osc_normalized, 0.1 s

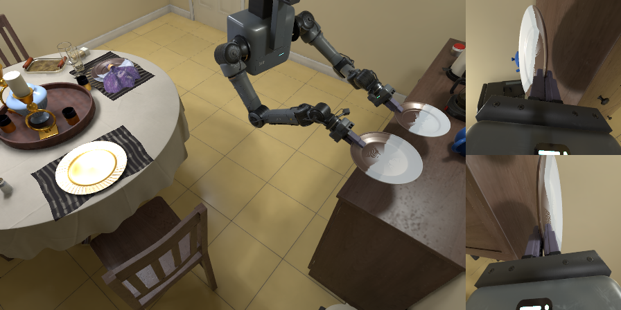R 730 -94 983, 93 22 -31, 30 7 95, 10. L 697 218 982, 89 21 -41, -40 -9 -91, 6. Base. Camera 1097 -1003 1897, -53 39 -75, 60 80 -1

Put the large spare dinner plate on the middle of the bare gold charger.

[0.001, 0.000, 0.003, 0.000, 0.000, 0.000, 1.00, 0.000, 0.000, 0.000, 0.000, 0.000, 0.000, 1.00, 0.000, 0.000, 0.000]
